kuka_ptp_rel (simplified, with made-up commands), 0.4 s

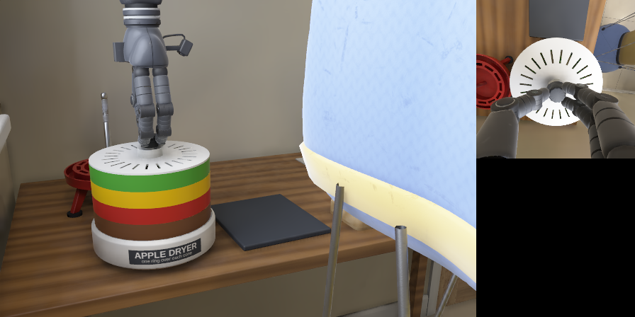R joints 113 0 -119 106 -57 14 17, 626 164 218, -1 0 -100, -100 6 1, 21, tips 0 -22 177, 15 21 178, -15 22 178. Torso joints 768. Base. Camera -141 389 400, 85 -44 -28, -46 -89 0

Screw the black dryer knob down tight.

PTP_REL {A1 -3.65, A2 2.05, A3 4.34, A4 -0.29, A5 -5.42, A6 -2.13, A7 41.06}
GRIP(5.6)
